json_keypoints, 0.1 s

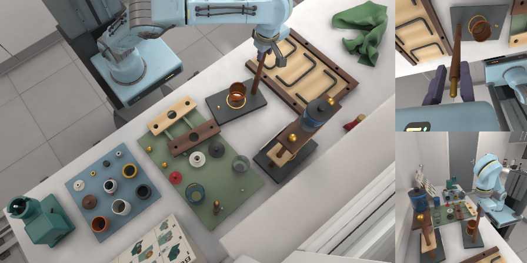R 518 315 277, 1 0 -100, -5 -100 0, 26. Base. Camera 852 -145 1055, -31 18 -93, 61 79 -5
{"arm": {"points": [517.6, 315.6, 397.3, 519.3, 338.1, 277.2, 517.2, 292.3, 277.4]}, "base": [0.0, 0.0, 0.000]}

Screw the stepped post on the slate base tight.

{"arm": {"points": [519.0, 317.3, 397.3, 519.1, 326.9, 277.3, 520.2, 307.0, 277.3]}}
